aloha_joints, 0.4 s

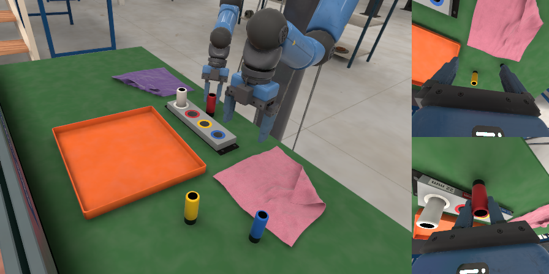R joints -34 -28 113 0 -66 -1, 290 -74 73, 28 19 -94, -56 83 0, 35. L joints 1 17 97 0 -113 -1, 527 223 215, 0 0 -100, 0 100 0, 94. Torso joints 818. Base. Camera 1006 490 569, -63 -50 -60, -68 73 10
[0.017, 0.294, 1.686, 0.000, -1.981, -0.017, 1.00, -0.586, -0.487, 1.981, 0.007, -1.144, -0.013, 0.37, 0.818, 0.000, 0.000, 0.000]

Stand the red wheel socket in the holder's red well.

[0.017, 0.294, 1.686, 0.000, -1.981, -0.017, 1.00, -0.559, -0.480, 2.133, 0.004, -1.306, -0.013, 0.00, 0.818, 0.000, 0.000, 0.000]
